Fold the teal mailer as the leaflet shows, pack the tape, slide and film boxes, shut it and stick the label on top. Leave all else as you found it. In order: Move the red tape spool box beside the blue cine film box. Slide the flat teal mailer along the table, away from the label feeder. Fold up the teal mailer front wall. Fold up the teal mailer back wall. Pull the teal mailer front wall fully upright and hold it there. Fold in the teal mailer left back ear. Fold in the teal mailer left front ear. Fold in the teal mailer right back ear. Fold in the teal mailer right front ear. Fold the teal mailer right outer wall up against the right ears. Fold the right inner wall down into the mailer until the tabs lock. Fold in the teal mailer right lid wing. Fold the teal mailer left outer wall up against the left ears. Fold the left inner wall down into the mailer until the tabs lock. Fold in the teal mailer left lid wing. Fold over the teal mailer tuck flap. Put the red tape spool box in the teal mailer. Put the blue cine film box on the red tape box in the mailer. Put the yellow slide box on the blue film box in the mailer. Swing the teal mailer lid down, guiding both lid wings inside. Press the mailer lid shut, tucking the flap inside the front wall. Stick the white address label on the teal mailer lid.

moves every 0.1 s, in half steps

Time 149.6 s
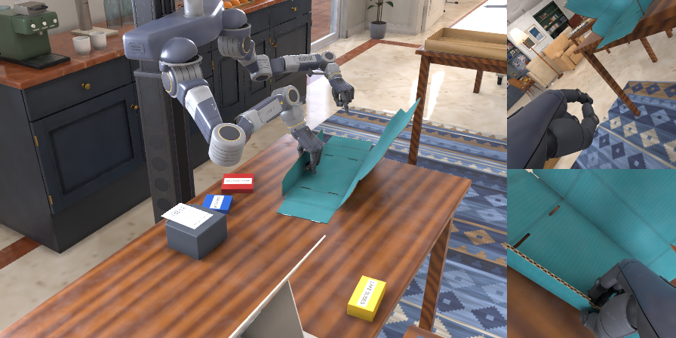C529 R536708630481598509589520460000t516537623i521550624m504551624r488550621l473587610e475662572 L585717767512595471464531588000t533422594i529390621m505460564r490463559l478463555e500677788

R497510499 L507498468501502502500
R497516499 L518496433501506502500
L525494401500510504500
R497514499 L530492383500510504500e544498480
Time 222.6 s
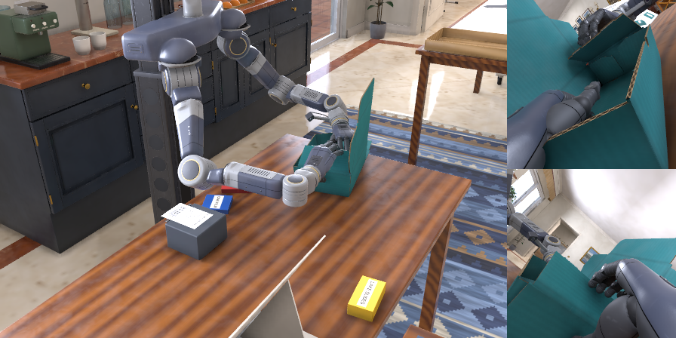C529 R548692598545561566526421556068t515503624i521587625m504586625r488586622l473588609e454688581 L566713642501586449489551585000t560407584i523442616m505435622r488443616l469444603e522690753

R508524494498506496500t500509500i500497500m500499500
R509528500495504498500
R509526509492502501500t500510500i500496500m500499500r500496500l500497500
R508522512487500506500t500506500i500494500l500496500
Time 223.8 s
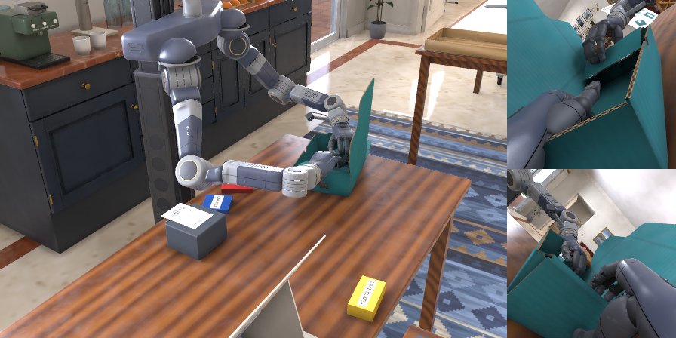C529 R549700599544575549531435570055t514512624i521582625m504583625r488580622l473581610e452688581 L566713642501586449489551585000t560407584i523442616m505435622r488443616l469444603e522690753

R502520510481504502500
R502522510477506502500
R502522510475504503500
R501524508475504503500
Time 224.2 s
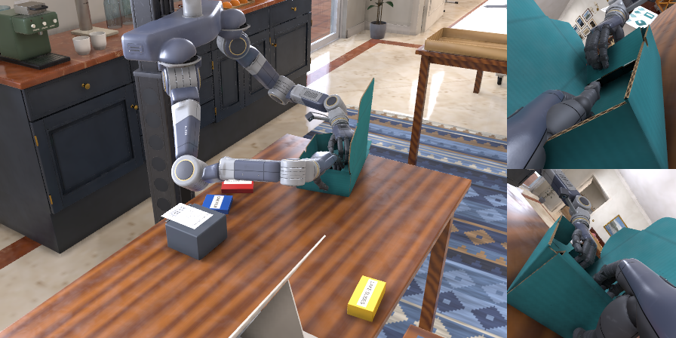C529 R550703599545582535534448578055t515513624i521583625m504583625r488580622l473581610e449688580 L566714642501586449489551585000t560407584i523442616m505435622r488443616l469444603e522690753

R501524506475504503500i500496500m500499500
R499526503474504501500
R497526499473504499500
R496524495473506499500i500494500
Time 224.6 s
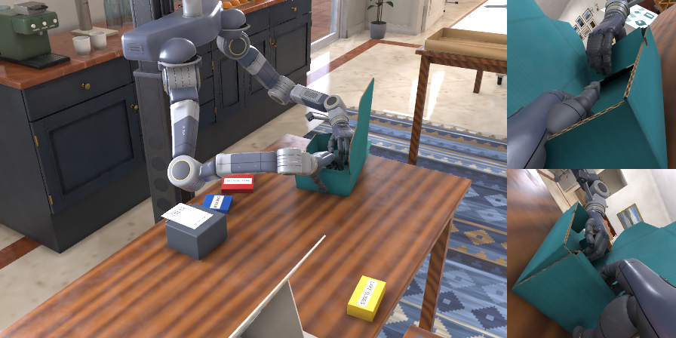C529 R549706599547586518536462585055t516514624i520586625m504584625r488580622l473581610e447688580 L566714642501586449489551585000t560407584i523442616m505435622r488443617l469444603e522690753

R497524493471506500500e480496496
R496526491471504498500t499501500i501494500e480496496
R495526489468504497500t499501500e479500498
R494528487467504495500i502492501e479504503
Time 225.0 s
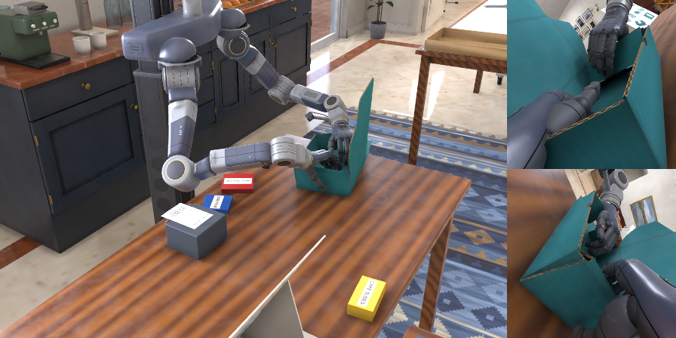C529 R549706599553585498538479590058t515516624i519590624m503587625r488581622l473581610e442688580 L566714642501586449489551585000t560407584i523442616m505434622r488442617l469444603e522690753

R496528486477504497500e486502502
R499528487488502503500
hold
R503506497500500500500 L503506497500500500500
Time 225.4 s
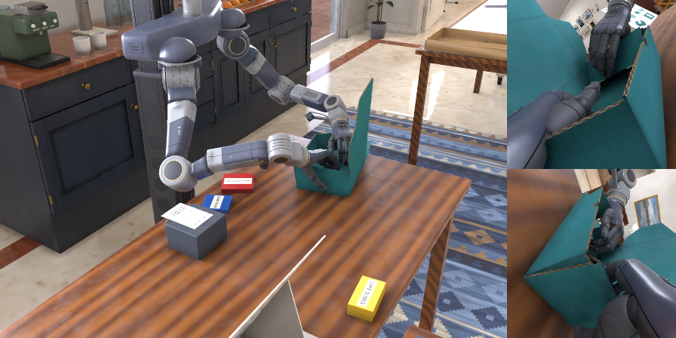C529 R548706598555583493538482591059t515516624i518592624m503588625r488581622l473581610e440689581 L566714642501586449489551585000t560407584i523442616m505434623r488442617l469444603e522690753

hold
hold
Rr500499500
hold
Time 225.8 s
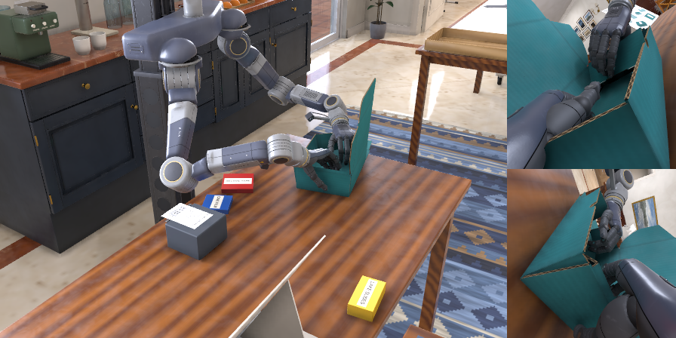C529 R549705599556583495538480590056t515516624i520589625m504585626r488579622l473581610e440689581 L567713642502585448490552585000t560407584i523442616m506437623r488443617l469444603e522690753

hold
R493524485487502506500r500499500 L498526501507502506500
R491538480476504506500 L496540500510502508500
R491536480472504502500 L496542500
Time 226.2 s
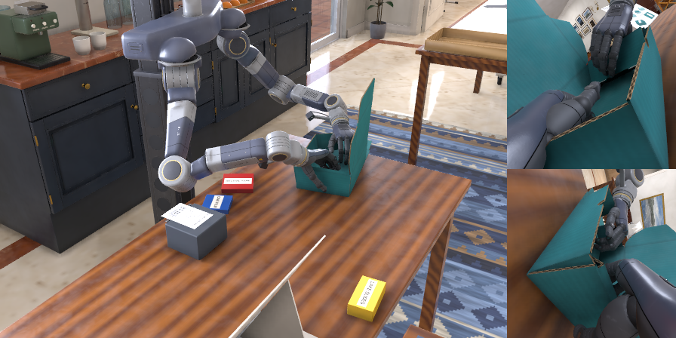C529 R548706598557581487539488591058t515516624i518592624m503587625r487579622l473581610e440689581 L566713642500586449489550586000t560407584i523442616m505434623r488442617l469444603e523689753

R494536481473502499500 L495540498507504506500
R496534482479502503500
R499534483487502506500
Lr500503500
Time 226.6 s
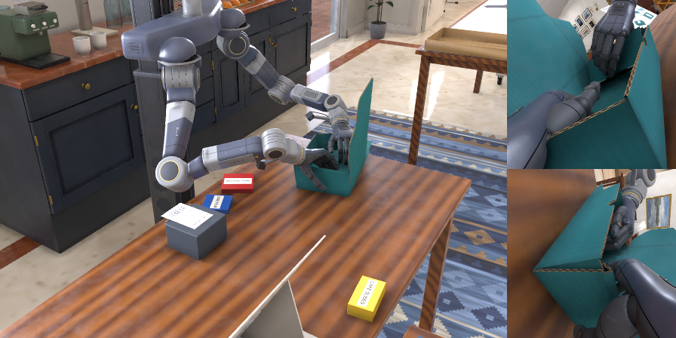C529 R547706598560578480539493592060t515516624i517593624m502589625r487579622l473581610e437690582 L566714643500586449489551586000t560407584i523442616m505433623r488441617l469444603e523690753

hold
hold
hold
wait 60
R501532482502500510500
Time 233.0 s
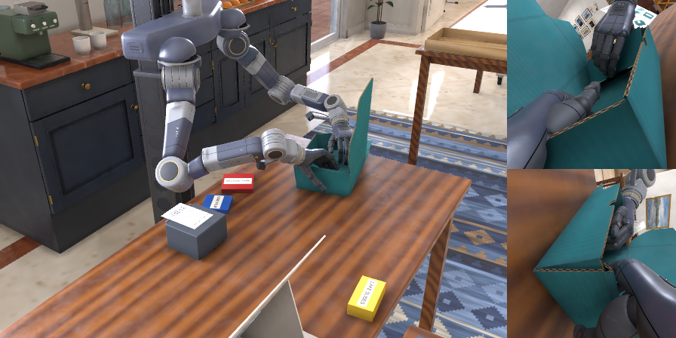C529 R547706597560578480539493592060t515516624i517594624m502589625r487579622l473581610e437690582 L566714643501586449490551586000t560407584i523442616m505433623r488441617l469444603e523690753

R501532482513498509500
R502530484517498508500
R501526487519498507500r500499500e503498497
R501524488520498506500e505496496
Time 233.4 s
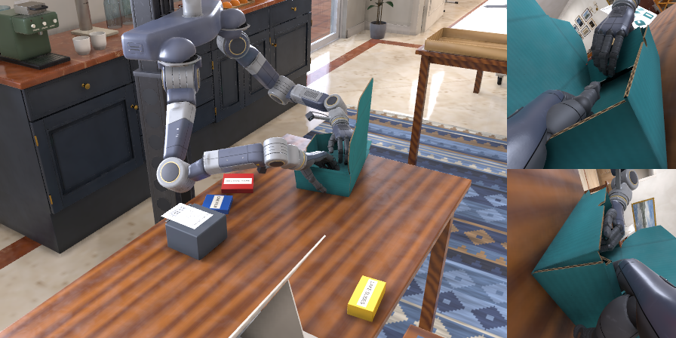C529 R548707598560580494537479591059t515516624i518592625m503588626r487580622l473581610e438691583 L566714642501586449490551586000t560407584i523442616m505434623r488442617l469444603e522690753

R501520488520498506500
R502518490520498504500r500499500
R502516490521498504500
R500514491523498503500
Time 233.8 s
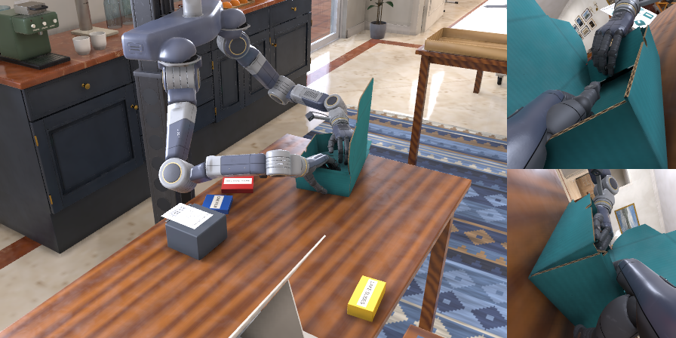C529 R548707598559580508535466587057t515516624i520590625m504587626r487582622l473581610e440692584 L566714642501586449490551586000t560407584i523442616m505434623r488442617l469444603e522690753

R501510493523498503500t500502500i501490500r500499500
R501508493523498503500t500503500
R501506493521496504500t500506499i500489499m500493499
R504498494515496509500t501507499i500488499m500493499l500498500
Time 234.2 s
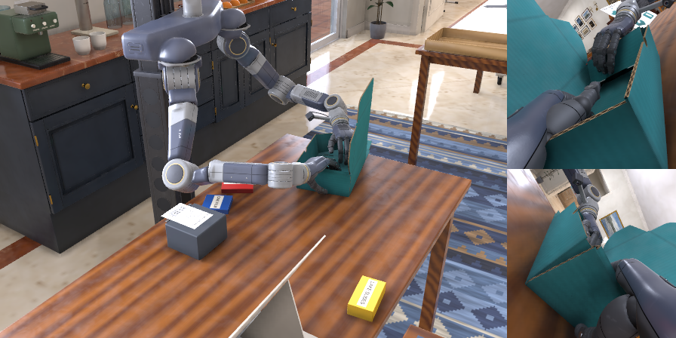C529 R548708599558578525534450580052t514518624i521586625m504585626r487582622l473581610e442693585 L566713642501586449490551586000t560407584i523442616m505434623r488442617l469444603e522690753

R506490495505494515500t502508499m500492499r500498500l500497500
R505482498498492521500t502511499i500489500l500497500
R505478498496490521500t501514498m500494499r500498500l500497500
R505472496498490521500t501514498i500491500m500495500r500498500l500497500
